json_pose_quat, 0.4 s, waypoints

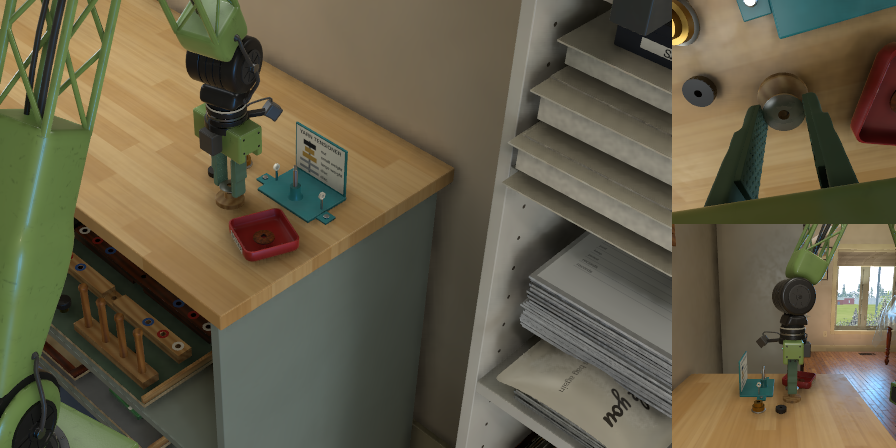R 623 32 25, 0 0 -100, -24 -97 0, 32. Camera -538 -833 1130, 67 39 -63, 52 -86 3
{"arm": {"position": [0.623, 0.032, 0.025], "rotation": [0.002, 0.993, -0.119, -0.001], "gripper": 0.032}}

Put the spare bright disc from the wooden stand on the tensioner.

{"arm": {"position": [0.636, 0.015, 0.073], "gripper": 0.024}}
